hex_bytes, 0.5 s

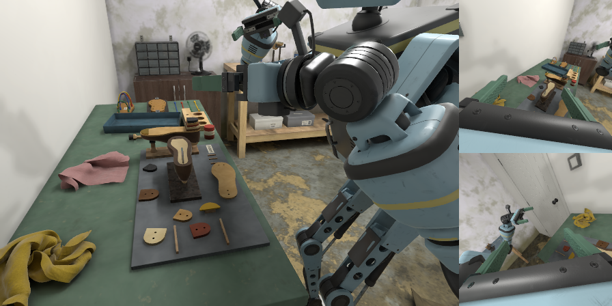R 70 27 832, -30 20 -93, -88 33 35, 110. L 0 98 463, -69 17 71, 73 14 67, 110. Base. Camera 501, 1 44 90, 100 -1 0

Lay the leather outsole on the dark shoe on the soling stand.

800800800800800800000800800800800800800000A41587955
